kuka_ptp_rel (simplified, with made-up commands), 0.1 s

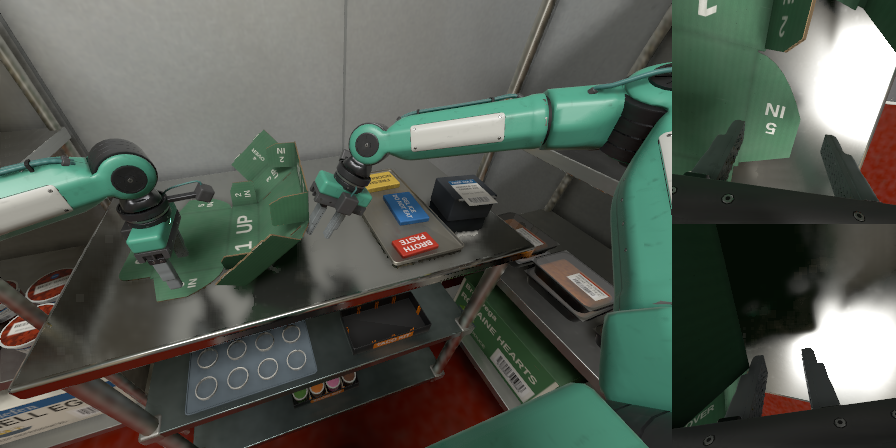R joints 117 45 -119 108 125 -51 50, 559 -127 86, 2 50 -87, -3 -87 -50, 33. L joints 98 39 -92 106 97 -91 -26, 558 156 70, -1 0 -100, -100 4 1, 71. Torso joints 568. Base. Head -18 40. Camera 136 -26 468, 73 -24 -65, -31 -95 0

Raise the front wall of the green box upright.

R: PTP_REL {A1 -0.44, A2 -1.05, A3 0.44, A4 0.13, A5 -0.28, A6 1.38, A7 0.98}
R: GRIP(51.7)
L: PTP_REL {A1 -0.09, A2 0.01, A3 -0.05, A4 0.04, A5 -0.10, A6 0.09, A7 0.02}
SET_torso({t1 1.2})
